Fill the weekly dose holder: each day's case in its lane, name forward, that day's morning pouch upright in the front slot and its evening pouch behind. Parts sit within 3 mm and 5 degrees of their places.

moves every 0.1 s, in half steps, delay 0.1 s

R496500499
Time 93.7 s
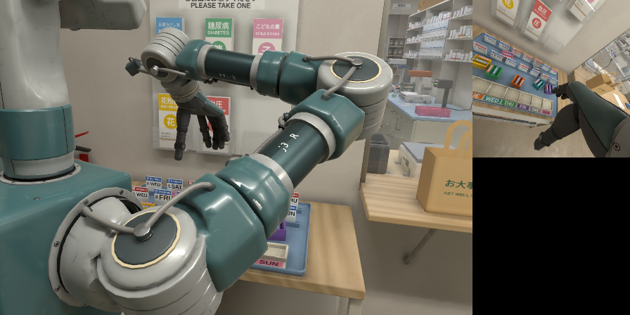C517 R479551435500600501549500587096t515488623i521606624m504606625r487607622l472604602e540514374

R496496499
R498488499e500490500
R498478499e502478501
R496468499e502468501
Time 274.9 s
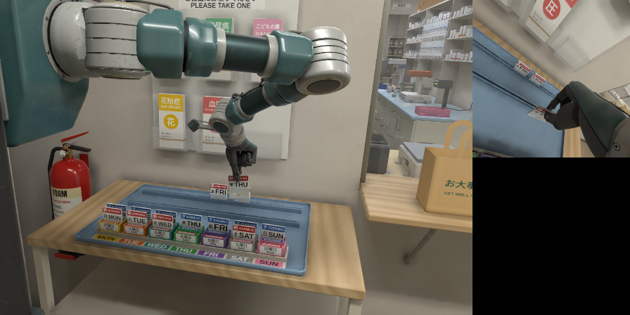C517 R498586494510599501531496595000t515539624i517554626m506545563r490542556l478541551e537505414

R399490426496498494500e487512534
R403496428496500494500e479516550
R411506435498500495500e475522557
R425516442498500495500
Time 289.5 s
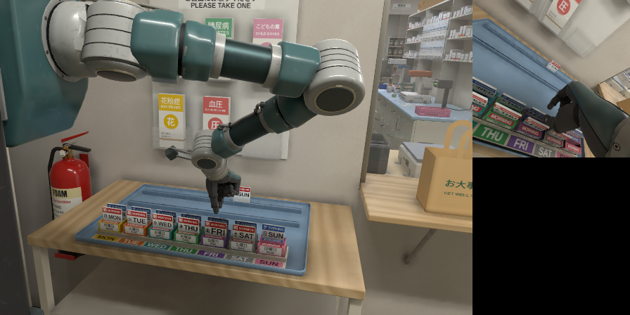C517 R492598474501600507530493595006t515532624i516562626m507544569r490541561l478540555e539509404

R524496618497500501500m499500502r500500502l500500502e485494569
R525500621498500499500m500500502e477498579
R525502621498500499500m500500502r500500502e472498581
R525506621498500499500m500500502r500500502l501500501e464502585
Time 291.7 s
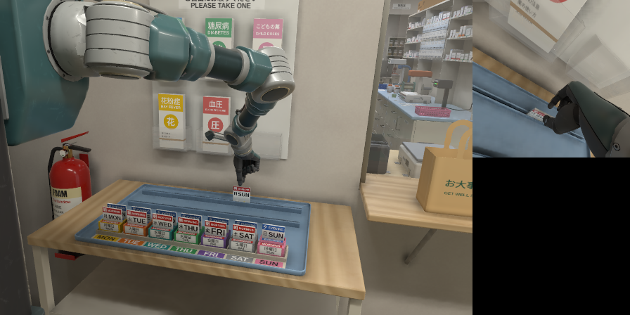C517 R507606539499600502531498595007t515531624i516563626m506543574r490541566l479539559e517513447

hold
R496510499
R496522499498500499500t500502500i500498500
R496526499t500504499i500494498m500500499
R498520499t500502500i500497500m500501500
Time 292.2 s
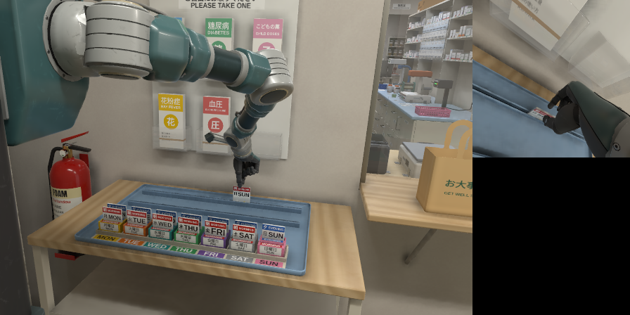C517 R507609539499600502531499595006t515532624i516563626m506543574r490541566l479539559e516514448

R499512497t500504500i501495500m500501500
Ri500497501m500500501e493498506
Rt500504500i501495500
R496496499t500504500i501494500
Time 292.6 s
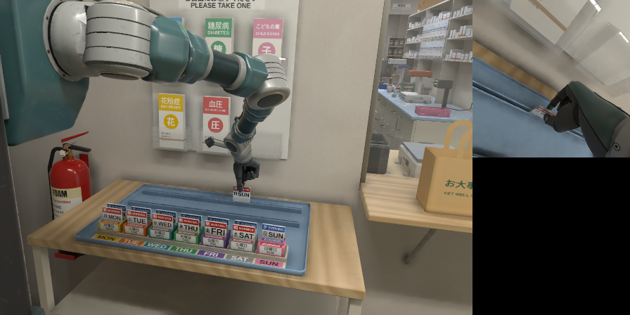C517 R507612540499600501531499595000t515537624i516557626m506544574r490541566l479539559e515515449

Rt500504500
Rt500502499i500496498m500500499
Rt501506498i501492497m500500498r500500498l500500499
Rt501511496i501489495m500500497r500500497l501500497
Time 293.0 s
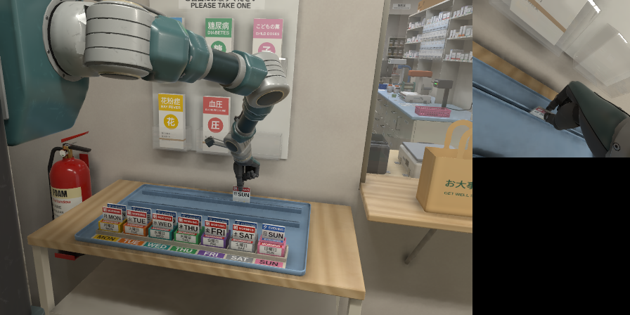C517 R507612540499600501531499595000t515537625i517554626m506544575r490541566l479539559e515515449

Rt501514495i501492496m500500497
R497496497t501513496i501494497m500500497r500500497l501501497
R497478497i501494497m500500497r500500497
R498458495i501494497m500500497l500500498
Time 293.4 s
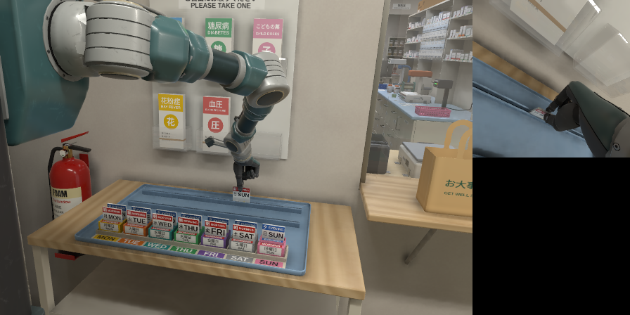C517 R507611539499600501531499595000t515536625i517551625m506544570r490541562l479540556e515514448

R500448483501500498500t502513496i501494497m500500497r500500497l500500498
R503450465
R510454438500500496500i501494497m500500497r499501497l500501498
R516458412498500495500e556468431
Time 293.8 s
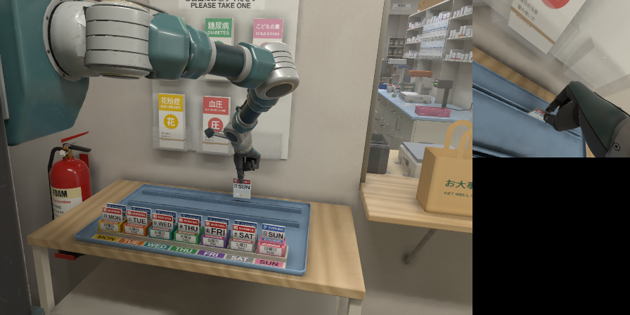C517 R508601535500600502531498595000t515536625i517551625m506544567r491541559l479540553e523508441

R520460390498500493500i501494497m500500497l500501498e557468417
R520460377498500493500i501494497m500501498r500501498e556472401
R521462375498500493500e552476389
R520468373496500492500e543486386
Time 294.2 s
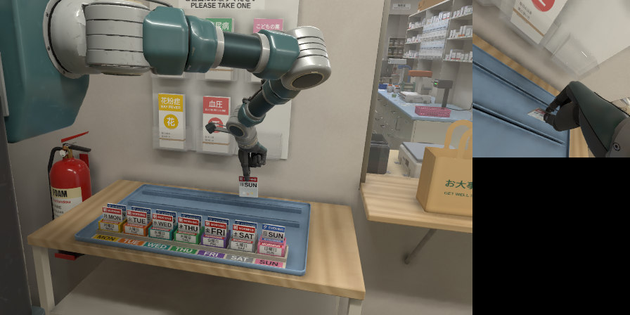C517 R513592511506600501531497595000t515536625i517551625m506544564r490542556l478541551e535501419

R522470374496500492500e533492378
R522474374496500492500e523498374
R524482372496500492500e512502366
R523488376496500492500e502506364
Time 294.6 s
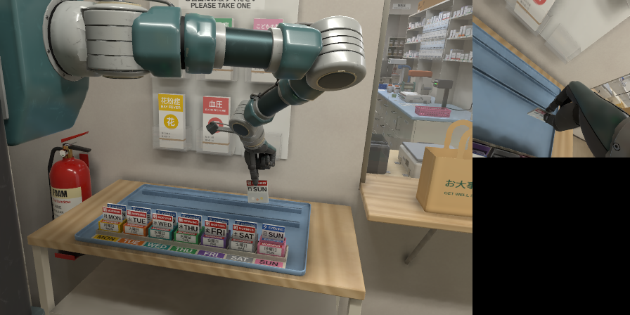C517 R518586484512599500531496595000t515536625i517551625m506545563r490542556l478541551e541501392

R521496386498500495500
R517508402498500495500
R512526428
R508540456499500497500t502513495i501495497m500500499r500501500l500501500
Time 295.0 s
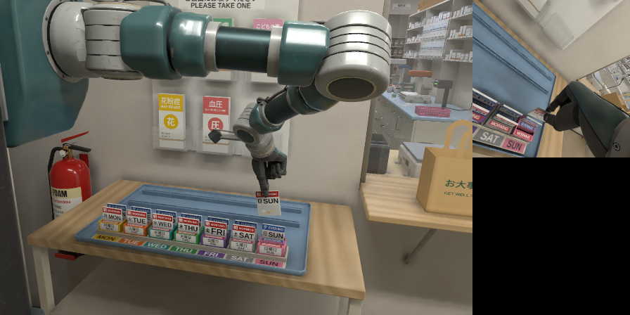C517 R523586461516599499531496595000t515536625i517551625m506545563r490542556l478541551e538501370

R503552482
R500554496
R497536501
hold
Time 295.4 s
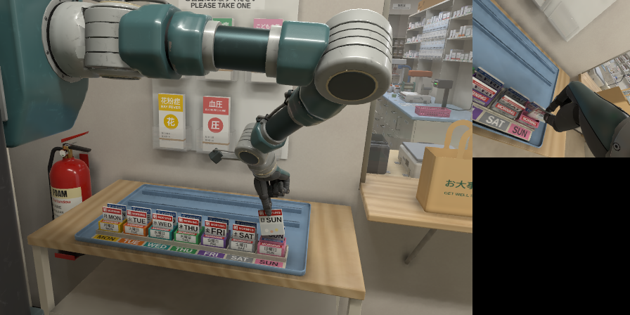C517 R524596458516599499531496595000t515536624i517551625m506545563r490543556l478542551e539501374

hold
hold
hold
hold
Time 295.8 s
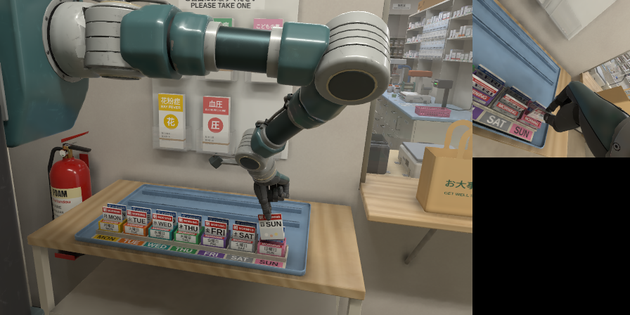C517 R524598458516599499531496595000t515536624i517551625m506545562r490543556l478542551e539502375

R499498502
hold
hold
hold
R501508503502500501500
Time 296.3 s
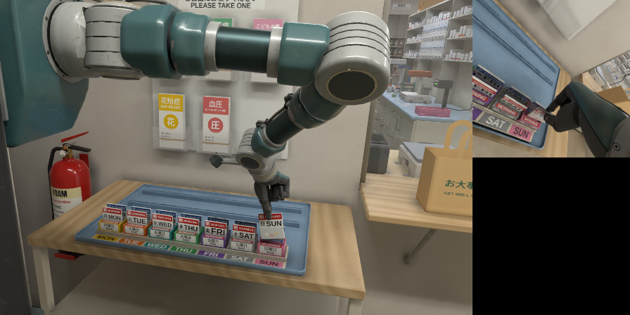C517 R524597458516599499531496595000t515536624i517551625m506545562r490543556l478542551e539502375

R503516503
R501518503502500501500
R497514501
R492508499
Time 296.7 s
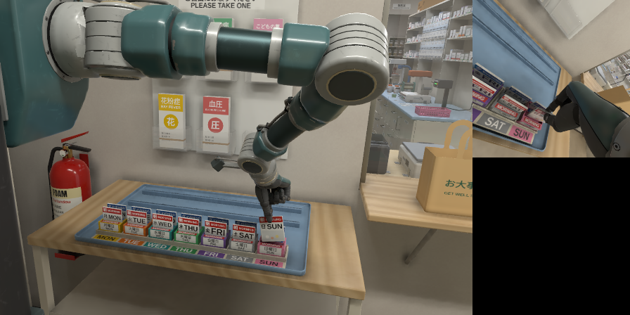C517 R525600459516599500531495595000t515536624i517551625m506545562r490543556l478542551e540502377

R487504500
R494502498502500507500t503514496i501495498
R506506496503500516500
R515516495505500521500
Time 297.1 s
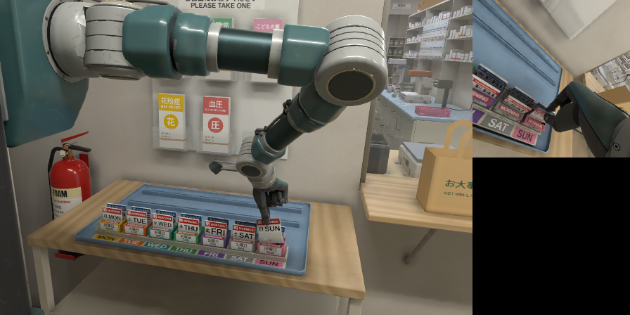C517 R524602459512599501531496595000t515536624i517551625m506545562r490543556l478542551e540502377

R515524495504498518500
R512528496503498514500
R507526498503500510500
R503516497
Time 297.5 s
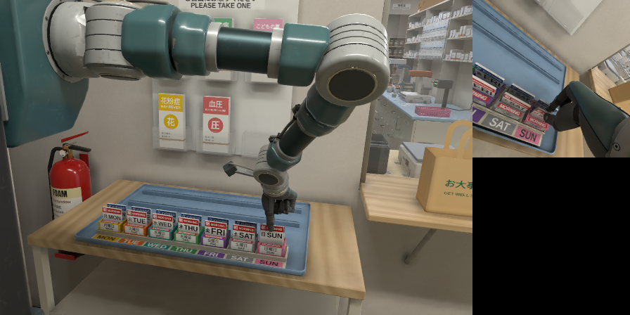C517 R526607459501600503530497595000t516536624i517551625m506545562r490543556l478542551e540502377

hold
hold
hold
hold
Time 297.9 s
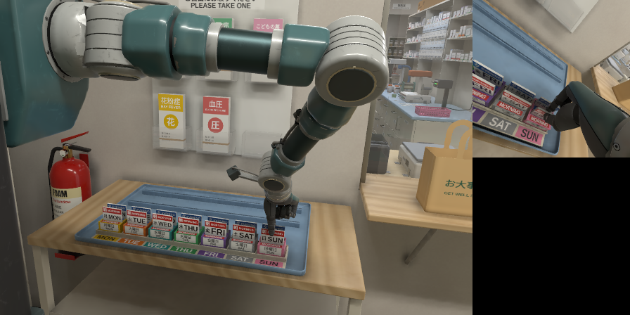C517 R527609459499600504531497595000t516536624i517551625m506545562r490543556l478542551e540502378

R498500499t501507498i500498499
Rt500499500i500501500
hold
Rt500499500i500502501
R497496497t500499500i499504501
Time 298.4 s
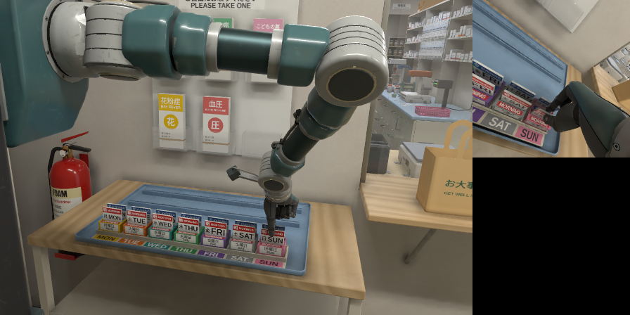C517 R527609459499600504531497595000t515533625i517550625m506545562r490543556l478542551e540502378

R496490494t500498499i499505501
R494476498t500494499i498512500m500499504r500499502l501498502
R492462505500498500500t500498499i499508500m500499506l501498503
R482450519500496500500t500495500i499510499m500498505r500498506l501497504
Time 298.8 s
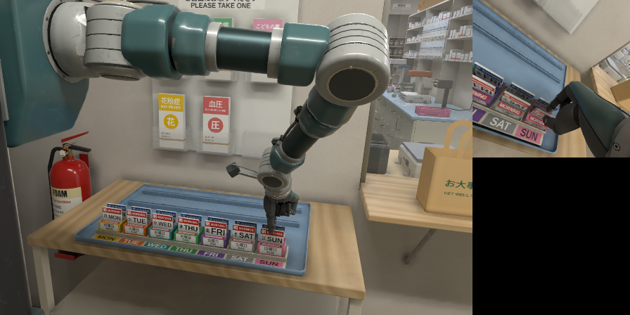C517 R526606458499600504531497595006t515530624i516557626m506544565r490542557l478541552e539502376

R472440534500494500500t500491501i499510500m500500506r500499504l500499505
R459436553499492497500t500486501i499514500m500500505
R447434568499490497500t500486500i500513500m500501504r500500502l500500503
R446434570498490499500t500493500m500500502r500500502
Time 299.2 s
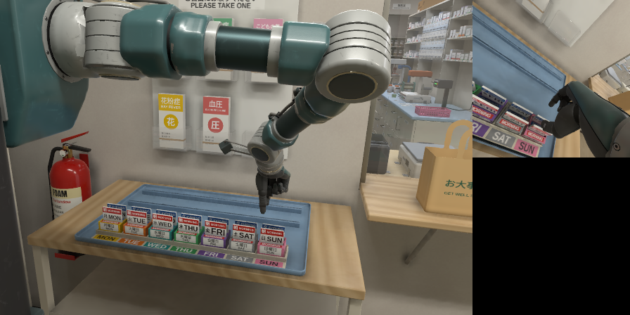C517 R518591469499600503525497597027t515517625i515573626m506543573r490541562l478539558e540501377

R454438562498492499500t500499500r500500502l501500502
R465446542500494500500t500502500m500500501r500500502
R476458525500496500500r500500502l500500501
R488474508
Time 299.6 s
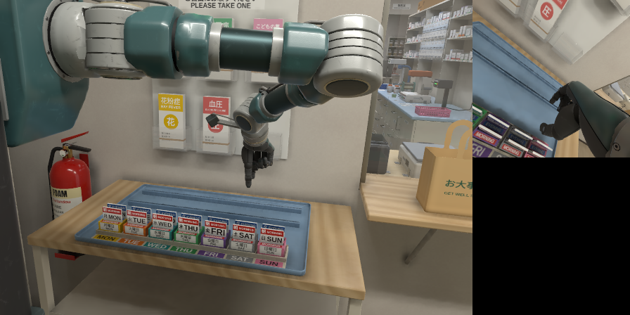C517 R512581479499600502520498598029t515516625i515577626m506543574r490541565l479539560e540501384

R495490502501498498500t500501500
R498498499
R498500499500500500500
hold
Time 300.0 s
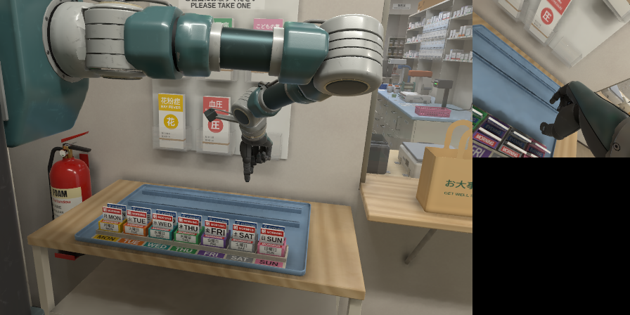C517 R511579479500600502519498598029t515517625i515577626m506544574r490541566l478539560e540501384

hold
hold
hold
hold
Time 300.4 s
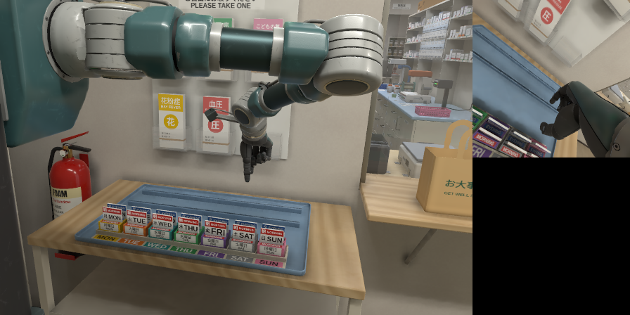C517 R511579480500600502520498598028t515517625i515577626m506544574r490541566l478539560e540501384

hold
hold
hold
hold
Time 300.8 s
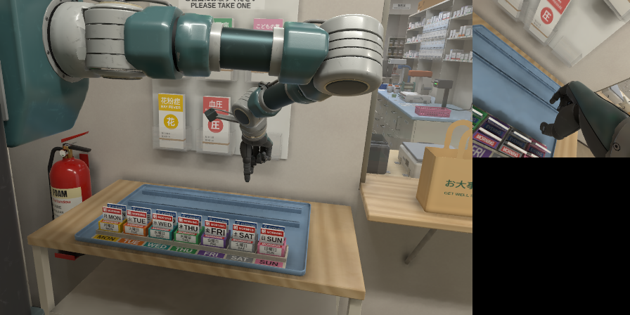C517 R511579480500600502520498598028t515517625i515577626m506544574r490541566l478539560e540501384

done
